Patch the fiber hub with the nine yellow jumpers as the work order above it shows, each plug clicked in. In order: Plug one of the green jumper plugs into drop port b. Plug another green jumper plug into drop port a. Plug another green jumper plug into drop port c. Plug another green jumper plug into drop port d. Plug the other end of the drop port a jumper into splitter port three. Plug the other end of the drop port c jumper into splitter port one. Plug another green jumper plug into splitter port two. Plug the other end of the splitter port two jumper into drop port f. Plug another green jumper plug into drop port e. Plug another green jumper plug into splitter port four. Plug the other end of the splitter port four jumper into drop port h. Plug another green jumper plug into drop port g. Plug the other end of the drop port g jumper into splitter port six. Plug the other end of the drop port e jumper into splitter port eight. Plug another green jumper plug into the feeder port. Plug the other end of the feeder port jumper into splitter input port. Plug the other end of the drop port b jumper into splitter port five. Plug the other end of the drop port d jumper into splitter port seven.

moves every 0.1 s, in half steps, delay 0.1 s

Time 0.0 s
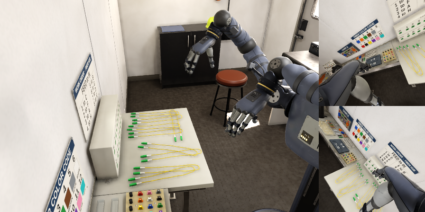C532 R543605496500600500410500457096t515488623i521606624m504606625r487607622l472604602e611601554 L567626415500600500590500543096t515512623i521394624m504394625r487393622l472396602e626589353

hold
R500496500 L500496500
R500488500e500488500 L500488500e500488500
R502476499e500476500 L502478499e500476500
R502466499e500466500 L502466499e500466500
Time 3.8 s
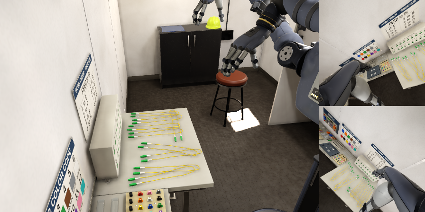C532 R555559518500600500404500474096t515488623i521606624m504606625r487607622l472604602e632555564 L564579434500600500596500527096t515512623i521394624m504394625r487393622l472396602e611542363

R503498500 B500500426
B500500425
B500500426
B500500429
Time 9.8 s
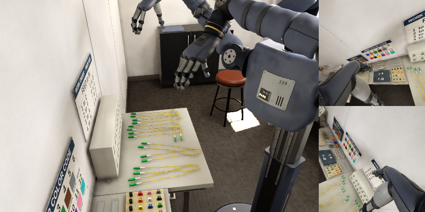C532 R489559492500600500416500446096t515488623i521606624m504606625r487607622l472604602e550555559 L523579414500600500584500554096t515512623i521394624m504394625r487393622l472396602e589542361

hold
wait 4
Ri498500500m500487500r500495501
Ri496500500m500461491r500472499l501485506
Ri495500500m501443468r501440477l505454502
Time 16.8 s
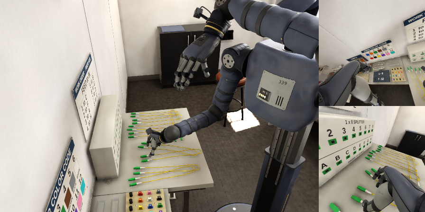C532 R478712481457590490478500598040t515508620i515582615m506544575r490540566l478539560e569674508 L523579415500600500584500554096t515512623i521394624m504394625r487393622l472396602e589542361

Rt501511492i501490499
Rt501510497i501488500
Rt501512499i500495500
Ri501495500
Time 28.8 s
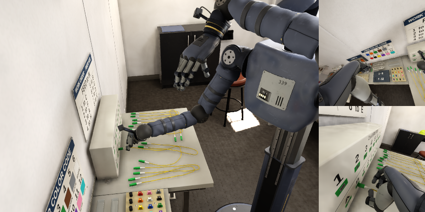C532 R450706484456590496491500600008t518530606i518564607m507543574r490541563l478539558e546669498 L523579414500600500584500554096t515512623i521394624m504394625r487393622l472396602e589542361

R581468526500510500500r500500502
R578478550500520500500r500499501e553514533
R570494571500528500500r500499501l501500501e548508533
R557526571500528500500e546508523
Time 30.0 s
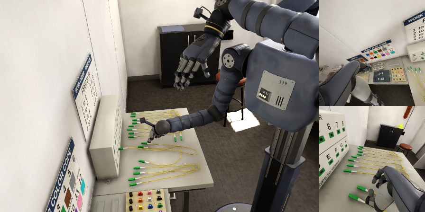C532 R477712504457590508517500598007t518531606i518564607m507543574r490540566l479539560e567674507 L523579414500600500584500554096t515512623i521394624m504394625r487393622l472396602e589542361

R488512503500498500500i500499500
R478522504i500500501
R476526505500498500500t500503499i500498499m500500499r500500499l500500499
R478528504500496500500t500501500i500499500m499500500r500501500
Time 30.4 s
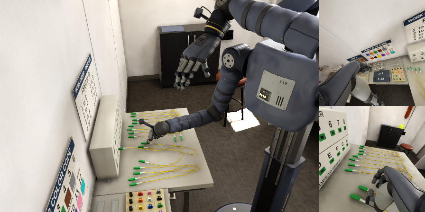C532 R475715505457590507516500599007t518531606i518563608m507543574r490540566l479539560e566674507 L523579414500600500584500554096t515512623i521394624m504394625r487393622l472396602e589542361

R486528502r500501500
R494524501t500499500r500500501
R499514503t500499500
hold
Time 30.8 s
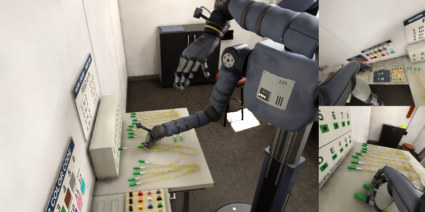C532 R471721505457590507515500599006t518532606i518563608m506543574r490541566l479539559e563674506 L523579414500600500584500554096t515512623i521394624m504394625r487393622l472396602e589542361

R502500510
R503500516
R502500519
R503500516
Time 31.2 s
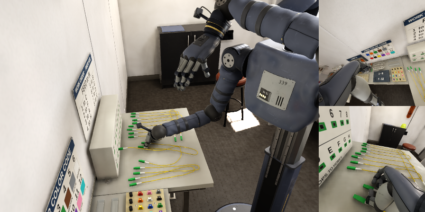C532 R472722507457590507515500599006t518531606i518563608m506543574r490540567l479539559e564674507 L523579414500600500584500554096t515512623i521394624m504394625r487393622l472396602e589542361

R502502508
R501504497
R499504494
hold
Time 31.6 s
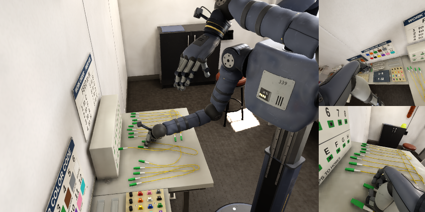C532 R472722509457590506515500599006t518531606i518563608m506543574r490540567l479539559e565674508 L523579415500600500584500554096t515512623i521394624m504394625r487393622l472396602e589542361

hold
Rt500504500i501496500
Rt500505500i501495500
hold
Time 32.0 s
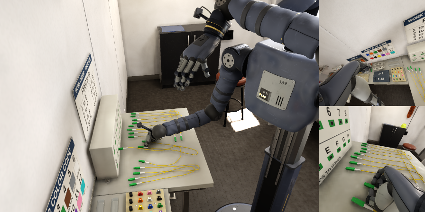C532 R472723509457590506515500599004t518533606i518561608m506543574r490540567l479539559e564674508 L523579414500600500584500554096t515512623i521394624m504394625r487393622l472396602e589542361

Ri500495500
Rt500499500i500497500
Rt500499499i500498499r500500499
Rt501503497i501496496m501500497r500500497l500500498
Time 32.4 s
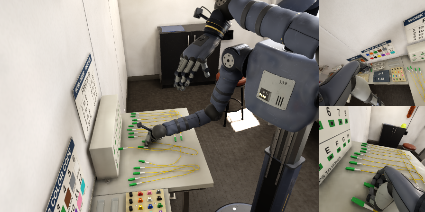C532 R472722509457590506515500599000t518535606i518557608m506543574r490540567l479539559e564674508 L523579414500600500584500554096t515512623i521394624m504394625r487393622l472396602e589542361

Rt501506496i501494496
Rm500500497r500500497l501500497
Rt500507498i501493498m500500497r500500497
Rm500500497r500500497l501501498
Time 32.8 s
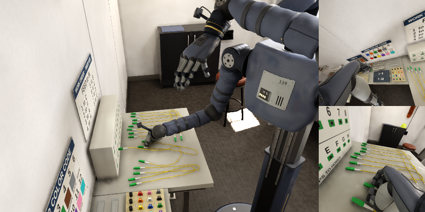C532 R472723509457590506515500599000t518535605i519557607m506543571r490540563l479539557e564674508 L523579414500600500584500554096t515512623i521394624m504394625r487393622l472396602e589542361

Ri501493497m500500497r500500497l500500498
Rt501508497i502492496m500500497r500500497l500500498
R500496500t501510495i502491494m500500497l500500498
R500480500t502515491i503485490r500501498l500501498
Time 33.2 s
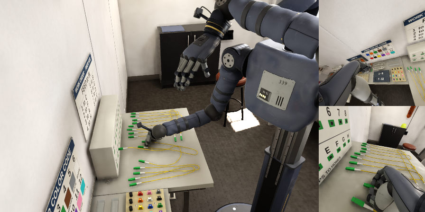C532 R472722509457590506515500599000t518536606i519556608m506543567r490540560l479540554e564674508 L523579414500600500584500554096t515512623i521394624m504394625r487393622l472396602e589542361

R500462500t502518489i503483488m500501498r500501498e496498511
R497454495t503519489i504482488m500501498l500501498e493496510
R496452486500498500500r499501498
R490454474502496499500t503519488m500501498l500501499
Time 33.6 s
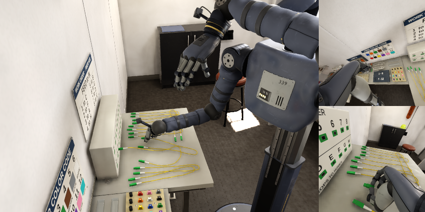C532 R472714508457590506514500599000t517536606i518556608m507544564r491541558l479541552e564673509 L523579414500600500584500554096t515512623i521394624m504394625r487393622l472396602e589542361

R485458463502496499500i504482487
R481462449502494499500r500502499
R478466439503492501500
R473476429503490501500
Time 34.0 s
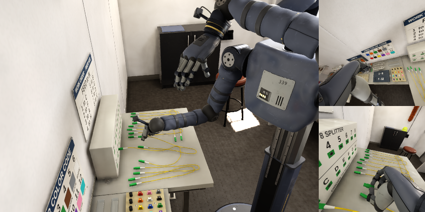C532 R468705499457590506510499599000t517536606i519556608m507545563r490542556l478542551e559673505 L523579414500600500584500554096t515512623i521394624m504394625r487393622l472396602e589542361

R473488422502490499500e463494458
R472506420502490499500e465492457
R471520428503490501500
R467526438503492501500
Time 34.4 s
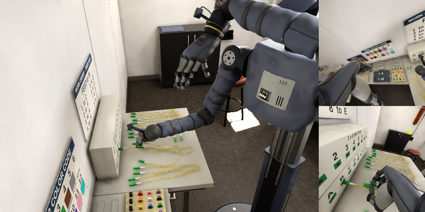C532 R462704482456590504503496600000t517536606i519556608m507545563r490543556l478542551e552672496 L523579414500600500584500554096t515512623i521394624m504394625r487393622l472396602e589542361

R462526451502494499500
R458522471500496500500
R456518485
R459514493
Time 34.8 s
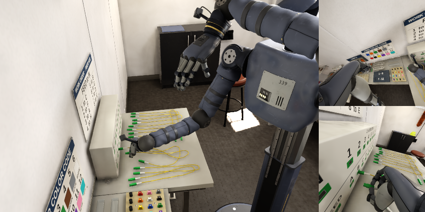C532 R453710473456590504499495600000t517536606i519556608m507545563r490543556l478542551e545668487 L523579414500600500584500554096t515512623i521394624m504394625r487393622l472396602e589542361

R468510497
R482506499
hold
hold
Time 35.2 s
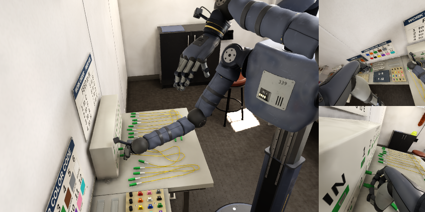C532 R447712472456590504499495600000t517536606i519556608m507545563r490543556l478542551e539665483 L523579414500600500584500554096t515512623i521394624m504394625r487393622l472396602e589542361

hold
hold
R496498500
R490498498
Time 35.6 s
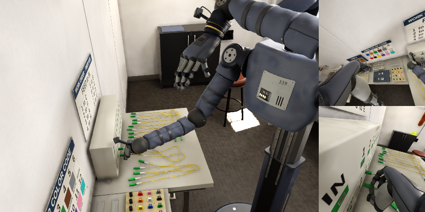C532 R447712472456590504499495600000t517536606i519556608m507545563r490543556l478542551e539665483 L523579414500600500584500554096t515512623i521394624m504394625r487393622l472396602e589542361

R488498499
R491500500
R493500499
R493498499
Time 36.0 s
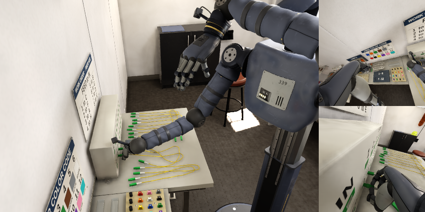C532 R445712472456590504499495600000t517536606i519556608m507545563r490543556l478542551e537664482 L523579414500600500584500554096t515512623i521394624m504394625r487393622l472396602e589542361

R493498499
R490498498
hold
R493500499501498502500
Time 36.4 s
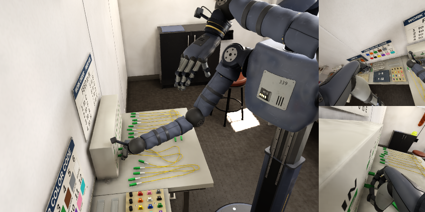C532 R444711472456590504499495600000t517536606i519556609m507545563r490543556l478542551e536663482 L523579415500600500584500554096t515512623i521394624m504394625r487393622l472396602e589542361

hold
hold
hold
R492496497
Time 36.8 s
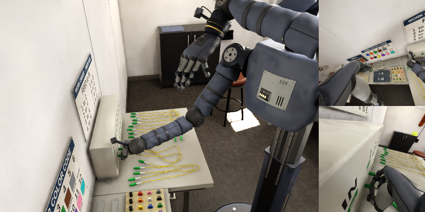C532 R444712472456590504498495600000t517536606i519556609m507545563r490543556l478542551e536663482 L523579415500600500584500554096t515512623i521394624m504394625r487393622l472396602e589542361

R489496496t504516491i504483488
R488498497t503515492i503484489
Rt503511494i502488492
R497502499t501504498i501496498
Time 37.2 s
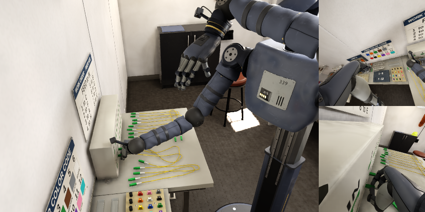C532 R443711471456590504498495600000t516536606i519556609m507545563r490543556l478542551e535662481 L523579415500600500584500554096t515512623i521394624m504394625r487393622l472396602e589542361

R503502501t500499500i499501500
R504502500t500497500i497503500
R504502500t500496501i499504500
R509504500497496499500t500496501i499503500e504504518
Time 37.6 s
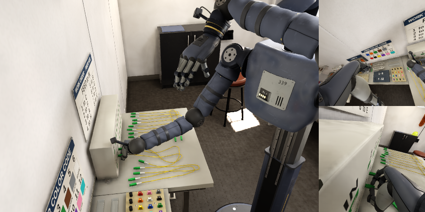C532 R444712472456590504498495600002t516535606i519558609m507545563r490543556l478542551e536663482 L523579414500600500584500554096t515512623i521394624m504394625r487393622l472396602e589542361

R514506502495492498500t500498500i499503500m500499502r500499501l500499501e512510530
R517508503493490499500t501500500m500499505r500500503l500500503e520514528
R516508501494490501500m500498507r500499504l500499504e522516523
R512504501m500499507r500499503
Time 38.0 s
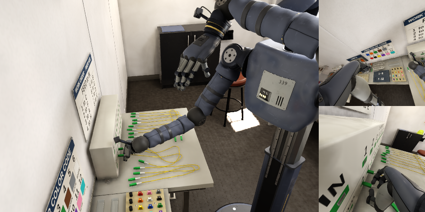C532 R447713472456590497492499600005t517532606i518561608m507544566r490543558l478541553e539665487 L523579414500600500584500554096t515512623i521394624m504394625r487393622l472396602e589542361

Ri500500499m500500506r500497504l501498504
Rm500501504r500498504l501499504
Rt500504500i500495500m500501503r500499505l501499504
Rt500505500r500500504
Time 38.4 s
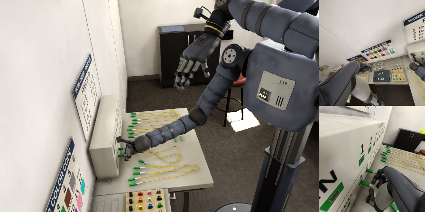C532 R448713472456590496491500600004t517533607i518561608m507544573r490540563l479539558e541667489 L523579414500600500584500554096t515512623i521394624m504394625r487393622l472396602e589542361

R500500500i500495500
Ri501494500
hold
Rt500497499i500499499
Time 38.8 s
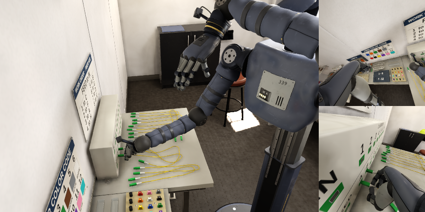C532 R448713472456590496491500600000t517537607i519556609m507544574r490540566l479539559e541666488 L523579415500600500584500554096t515512623i521394624m504394625r487393622l472396602e589542361

Rt501502497i501496496m500500499r500500499l500500499
Rt502507495i502493494m500500497r500500497l500500497
Rt502511494i502491494
R497498499t501509495m500500497r500500497
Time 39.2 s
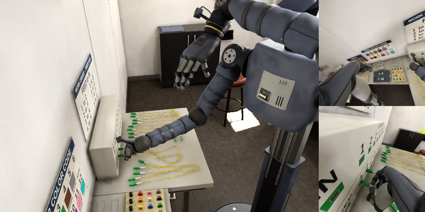C532 R448713472456590496491500600000t518537605i520553606m507544572r490540564l479539558e541666488 L523579414500600500584500554096t515512623i521394624m504394625r487393622l472396602e589542361

R493498499t501509496i501490495m500500497r500500497l501501498
R490498498m500500497l501501498
R486498498m500500497r500500497l501501498
R483498497t502509496m500500497r500500497l500500498
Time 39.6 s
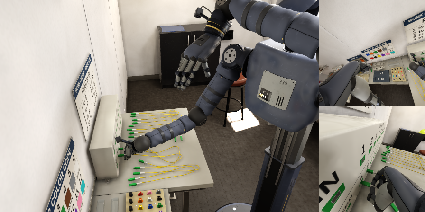C532 R447713472456590497491500600000t517538604i519553607m507544568r490540561l479540555e540666488 L523579415500600500584500554096t515512623i521394624m504394625r487393622l472396602e589542361

R480498496
R476498496m500500497r500501497l500500498
R475498494
R478498495
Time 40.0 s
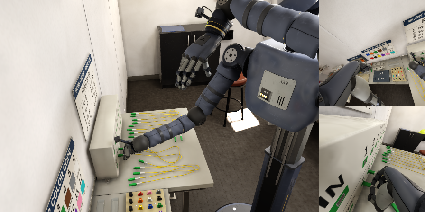C532 R445713472456590497491499600000t516538604i519553607m507544565r490540558l479540553e539665487 L524579415500600500584500554096t515512623i521394624m504394625r487393622l472396602e589542361

Rm500501498r499501499l500501499
hold
hold
R493498499r500502499l500501499
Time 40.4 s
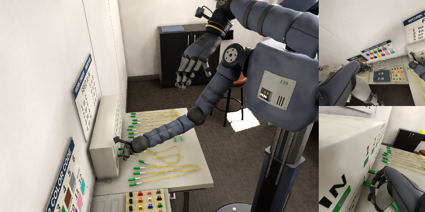C532 R445713471456590497491499600000t516538604i519553607m507545563r490541557l478541552e538665487 L524579415500600500584500554096t515512623i521394624m504394625r487393622l472396602e589542361

R503498501t502507497i501492496r500501499
R503500501t500502499i500497499r500500499
R502498499t499499500i500501500r500499501l500499501
R504496500t499498500i500502500r500499501
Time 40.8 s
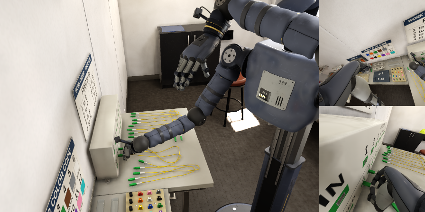C532 R446713471456590496491500600000t516537605i519554608m507545563r490542556l478542551e539666488 L523579414500600500584500554096t515512623i521394624m504394625r487393622l472396602e589542361

R506492499t500497500i500503499
R513476500t500496500i500503499
R523462502t501495501i499507499m500499505r500499503l500500502
R537462505t501497501i499506500m500499506r500499506l501497503
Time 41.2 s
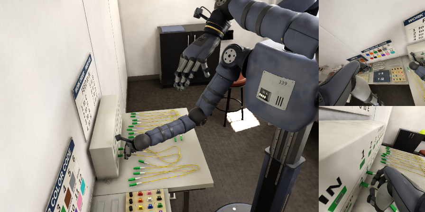C532 R448709471456590496491500600002t516534605i519558607m507545563r490541557l478541552e541666488 L523579414500600500584500554096t515512623i521394624m504394625r487393622l472396602e589542361

R551468510i499504501m500500506l501498505
R562470524t501499501m499500506r500500503l501500503e542518542
R560468545m499500505r500500502l501500503
R535472574m500499504r500500502
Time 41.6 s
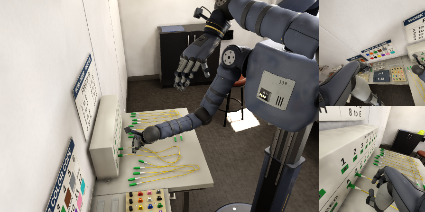C532 R460702475456590496491500600007t517531606i518563608m506544571r490540563l479539557e548670495 L523579414500600500584500554096t515512623i521394624m504394625r487393622l472396602e589542361

R508480598m500500502r500500502l500500502
R492490607r500500502l500500502
R486502608m500500501e512488569
R484514602r500500501e510486564
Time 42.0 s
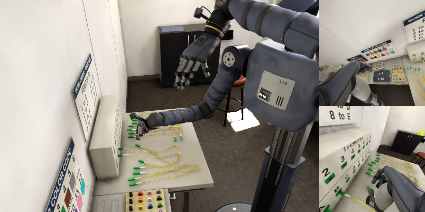C532 R461698497456590496491500600007t517531606i518563608m506544573r490540565l479539559e555671509 L523579415500600500584500554096t515512623i521394624m504394625r487393622l472396602e589542361

R483524596e511488552
R487536586500500500500e510490541
R489544571
R492548545
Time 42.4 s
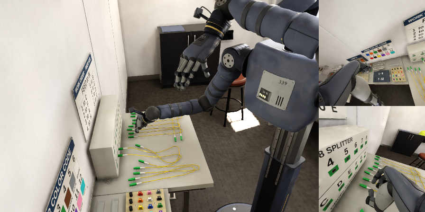C532 R458705517456590496491500600007t517531606i518563608m506543574r490540566l479539560e557668521 L523579414500600500584500554096t515512623i521394624m504394625r487393622l472396602e589542361

R496544520
R500526504
R502506499
R502500499
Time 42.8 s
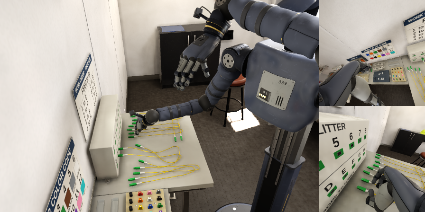C532 R457712522456590496491500600007t517531606i518563608m506543574r490540566l479539560e558668522 L523579414500600500584500554096t515512623i521394624m504394625r487393622l472396602e589542361

hold
R497502499
R488512499
R479522497
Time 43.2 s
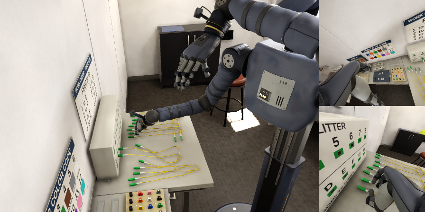C532 R457713521456590496491500600007t517531606i518563608m506543574r490540566l479539560e558668522 L523579415500600500584500554096t515512623i521394624m504394625r487393622l472396602e589542361

R476526496500498500500
R479528497
R486526498
R493524499
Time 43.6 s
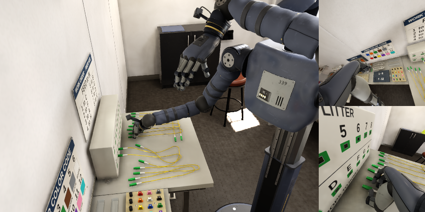C532 R452719521456590496490500599007t517531606i518563608m506543574r490540566l479539560e554668519 L523579414500600500584500554096t515512623i521394624m504394625r487393622l472396602e589542361

R497514499
R501504497
R503502492
R502502490
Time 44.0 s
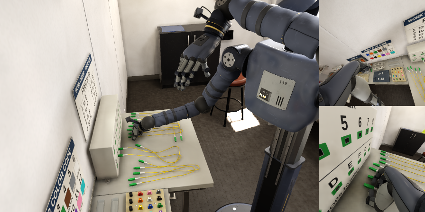C532 R451721520456590496490500599007t517531606i518563608m506543574r490540566l479539560e552668518 L523579414500600500584500554096t515512623i521394624m504394625r487393622l472396602e589542361

R501502488
R500502491
R499504498
R500506504
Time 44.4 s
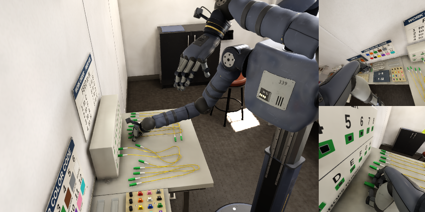C532 R451722518456590496490500599007t517531606i518563608m506543574r490540566l479539560e552668516 L523579414500600500584500554096t515512623i521394624m504394625r487393622l472396602e589542361

R500506504
hold
hold
Rt500504500i500497501
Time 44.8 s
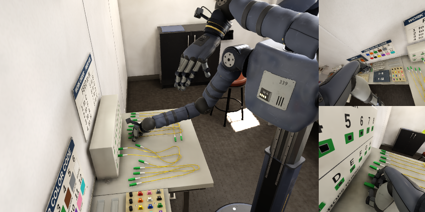C532 R451722518456590496490499599006t517531606i518562607m506543574r490540566l479539560e552668516 L523579414500600500584500554096t515512623i521394624m504394625r487393622l472396602e589542361

Rt500505500i500496501
Ri500495500
Rt500503500i501495500
Ri501495500
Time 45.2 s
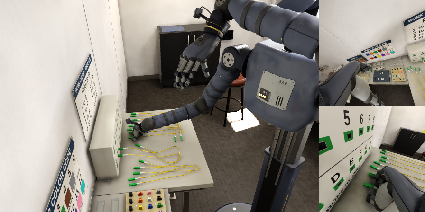C532 R451723519456590496490500599001t517535607i518558608m506543574r490540566l479539560e552668516 L523579415500600500584500554096t515512623i521394624m504394625r487393622l472396602e589542361

Rt500500498i500498498
Rt501503497i501496496m500500497r500500498l500500498
Rt501506496i501494495r500500497l501500497
Rm500500497
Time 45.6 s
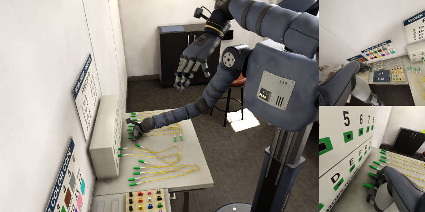C532 R451722519456590496490500599000t518535605i519556607m506543573r490540565l479539559e552668516 L523579414500600500584500554096t515512623i521394624m504394625r487393622l472396602e589542361

Rt501507497i501493497m500500497r500500497l501501497
Rm500500497r500500497
Rm500500497l500500498
Rm500500497r500500497l500500498
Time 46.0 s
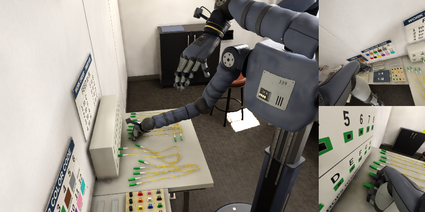C532 R451722519456590496490500599000t518535606i519556608m506543569r490540561l479540555e552668516 L523579414500600500584500554096t515512623i521394624m504394625r487393622l472396602e589542361

hold
Rm500500497r500501497l500501498
hold
hold
